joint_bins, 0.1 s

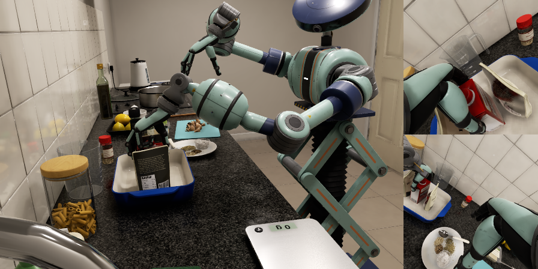R joints 111 16 -73 96 -105 104 -104, 517 14 292, 0 0 -100, 100 0 0, 96, tips 15 -12 123, 21 106 124, 4 106 125, -13 107 122. L joints 71 30 -42 73 43 -85 25, 722 263 109, 0 0 -100, -100 -1 0, 78, tips 15 -1 125, 24 -95 126, 6 -94 125, -10 -40 67. Torso joints 370. Camera 715 1240 452, -14 -94 -29, -98 17 -5

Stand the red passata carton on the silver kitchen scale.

128 128 128 128 128 128 128 255 128 128 128 128 128 128 128 128 128 128 128 128 128 128 128 128 128 128 128 187 128 128 128 128 128 128 128 129 128 128 128 128 128
